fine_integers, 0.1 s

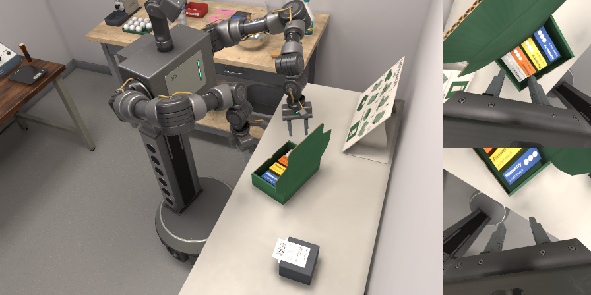R 464 -94 233, -1 0 -100, 86 -51 0, 50. L 576 123 224, 18 -11 -98, -83 -55 -9, 49. Base. Camera 1085 -848 1292, -48 50 -72, 79 61 -11
46358,-9423,23282,-27299,-15497,78,5036,57611,12314,22441,27331,-14809,3330,4872,0,0,0

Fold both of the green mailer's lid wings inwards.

50169,-9613,24665,-26451,-16906,83,5036,58591,15035,24633,26038,-17238,2539,4872,2,-1,-1
